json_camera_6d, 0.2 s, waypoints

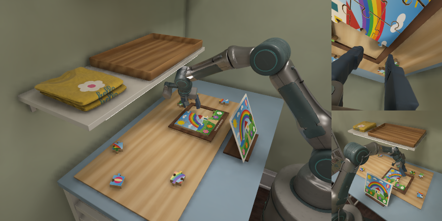R 112 -33 1219, 13 47 87, -97 -12 21, 57. Base. Camera 694, -1 -84 -54
{"arm": {"position": [0.112, -0.033, 1.219], "rotation": [-0.206, 0.872, -0.444, -0.970, -0.123, 0.209], "gripper": 0.057}, "base": [0.000, 0.000, 0.000]}

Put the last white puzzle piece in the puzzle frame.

{"arm": {"position": [0.121, -0.049, 1.250], "rotation": [-0.004, 0.852, -0.524, -0.999, 0.023, 0.045], "gripper": 0.057}, "base": [0.000, -0.001, 0.000]}
